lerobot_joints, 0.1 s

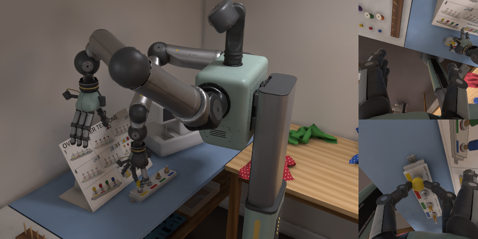R joints 99 -9 -127 98 -51 4 -136, 397 71 73, 0 0 -100, 88 -47 0, 21, tips 0 -21 145, 23 94 136, 0 18 146, -23 97 134. L joints 162 53 -141 122 -83 38 -128, 409 341 428, 0 0 -100, 0 -100 0, 126, tips 0 76 145, 23 -74 147, 0 -74 147, -23 -74 147. Torso joints 811. Base. Camera -324 1325 1047, 36 -83 -43, -91 -41 2
{"right_j1.pos": 98.9, "right_j2.pos": -9.3, "right_j3.pos": -126.8, "right_j4.pos": 98.1, "right_j5.pos": -51.0, "right_j6.pos": 3.7, "right_j7.pos": -136.1, "right_grip.pos": 17, "right_thumb_x.pos": 0.0, "right_thumb_y.pos": -21.0, "right_thumb_z.pos": 144.6, "right_index_x.pos": 23.0, "right_index_y.pos": 93.8, "right_index_z.pos": 136.4, "right_middle_x.pos": 0.0, "right_middle_y.pos": 17.8, "right_middle_z.pos": 146.2, "right_ring_x.pos": -23.0, "right_ring_y.pos": 96.8, "right_ring_z.pos": 134.0, "left_j1.pos": 162.4, "left_j2.pos": 53.0, "left_j3.pos": -141.2, "left_j4.pos": 121.7, "left_j5.pos": -83.1, "left_j6.pos": 37.9, "left_j7.pos": -127.6, "left_grip.pos": 100, "left_thumb_x.pos": 0.0, "left_thumb_y.pos": 75.7, "left_thumb_z.pos": 144.9, "left_index_x.pos": 23.0, "left_index_y.pos": -74.0, "left_index_z.pos": 146.6, "left_middle_x.pos": 0.0, "left_middle_y.pos": -74.0, "left_middle_z.pos": 146.6, "left_ring_x.pos": -23.0, "left_ring_y.pos": -74.0, "left_ring_z.pos": 146.6, "t1.pos": 810.5, "forward.pos": 0.0, "left.pos": 0.0, "turn_left.pos": 0.0}

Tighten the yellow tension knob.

{"right_j1.pos": 95.1, "right_j2.pos": -6.6, "right_j3.pos": -122.4, "right_j4.pos": 97.4, "right_j5.pos": -56.6, "right_j6.pos": 1.1, "right_j7.pos": -110.7, "right_grip.pos": 5, "right_thumb_x.pos": 0.0, "right_thumb_y.pos": -11.4, "right_thumb_z.pos": 141.3, "right_index_x.pos": 23.0, "right_index_y.pos": 87.6, "right_index_z.pos": 140.2, "right_middle_x.pos": 0.0, "right_middle_y.pos": 3.3, "right_middle_z.pos": 140.7, "right_ring_x.pos": -23.0, "right_ring_y.pos": 90.2, "right_ring_z.pos": 139.1, "left_j1.pos": 162.4, "left_j2.pos": 53.0, "left_j3.pos": -141.2, "left_j4.pos": 121.7, "left_j5.pos": -83.1, "left_j6.pos": 37.9, "left_j7.pos": -127.6, "left_grip.pos": 100, "left_thumb_x.pos": 0.0, "left_thumb_y.pos": 75.7, "left_thumb_z.pos": 144.9, "left_index_x.pos": 23.0, "left_index_y.pos": -74.0, "left_index_z.pos": 146.6, "left_middle_x.pos": 0.0, "left_middle_y.pos": -74.0, "left_middle_z.pos": 146.6, "left_ring_x.pos": -23.0, "left_ring_y.pos": -74.0, "left_ring_z.pos": 146.6, "t1.pos": 810.6, "forward.pos": 0.1, "left.pos": 0.0, "turn_left.pos": 0.0}
